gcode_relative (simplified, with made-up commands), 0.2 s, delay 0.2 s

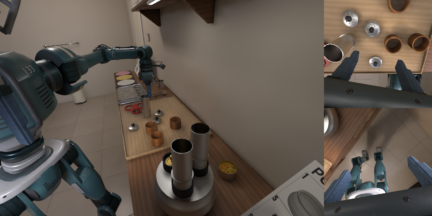R 369 -188 1244, 0 0 -100, 0 -100 0, 110. L 287 479 1044, 0 0 -100, 38 -93 0, 72. Base. Camera 613 -223 1364, -31 82 -48, 95 31 -8

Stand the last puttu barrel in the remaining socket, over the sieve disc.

T2 G91 G1 X-29.0 Y32.9 Z-12.1 A-0.2 B0.3 C-0.1 S71.7
